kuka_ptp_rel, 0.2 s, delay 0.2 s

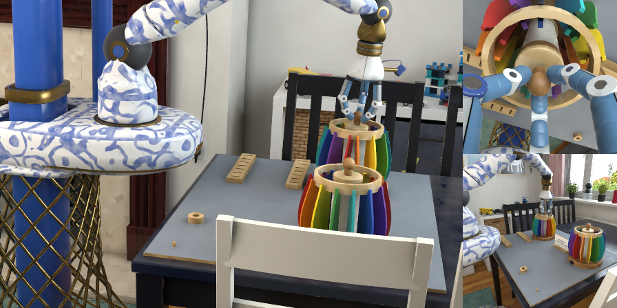R joints 4 49 34 71 -25 71 124, 595 144 204, -7 1 -100, -8 -100 0, 19, tips 0 -18 146, 15 8 147, -16 8 146. Torso joints 523. Base. Camera 632 -1666 640, -18 94 -29, 98 20 4

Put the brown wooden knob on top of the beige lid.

GRIP(24.0)
SET_thumb({thumb_x 0.0, thumb_y -2.7, thumb_z 0.3})
SET_index({index_x 1.7, index_y 0.6, index_z 0.1})
SET_middle({middle_x -2.3, middle_y 1.0, middle_z 0.4})
